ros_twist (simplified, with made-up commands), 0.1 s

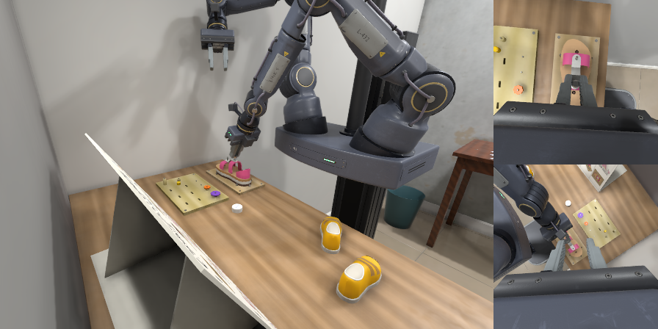R 333 -310 1184, 24 44 -87, 88 -48 0, 35. L 307 -249 888, 2 -50 -87, -100 -3 -1, 13. Base. Camera 767 447 1173, -55 -75 -37, -81 59 2

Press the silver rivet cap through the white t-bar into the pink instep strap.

right_twist: {linear: {x: 0.000, y: 0.000, z: 0.000}, angular: {x: 0.00, y: 0.00, z: 0.00}}
right_gripper: {position: 0.035}
left_twist: {linear: {x: 0.001, y: 0.002, z: -0.029}, angular: {x: 0.00, y: 0.00, z: 0.00}}
left_gripper: {position: 0.000}
cmd_vel: {linear: {x: 0.000, y: 0.000}, angular: {z: 0.00}}
